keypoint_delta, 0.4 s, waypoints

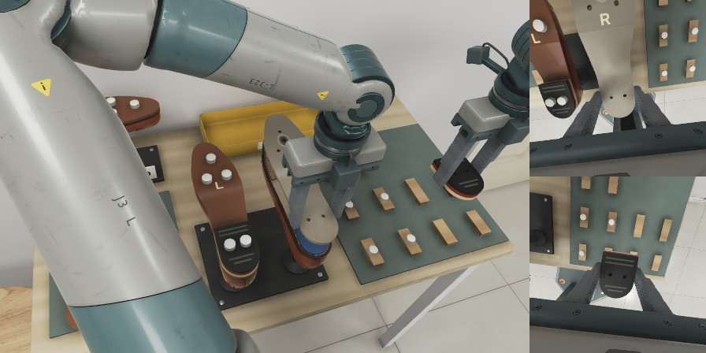R 388 525 449, 0 100 0, 95 0 31, 63. L 123 534 355, 0 100 -1, 95 0 31, 63. Base. Camera 736, 6 78 62, 100 -7 0

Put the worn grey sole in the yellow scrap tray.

R500500500510500503491500497 L503487590483497532533504486 B500500500
